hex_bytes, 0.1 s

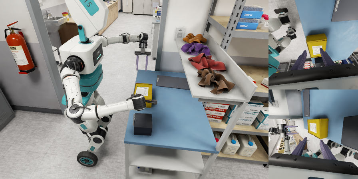R 40 625 810, 2 49 87, -23 85 -47, 60. L 74 614 1137, -4 85 -53, 100 -1 -9, 60. Base. Camera 1621, 1 58 81, 100 -2 0

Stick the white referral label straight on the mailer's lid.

8008008008008008008868187FA7E78028087F9881800800800
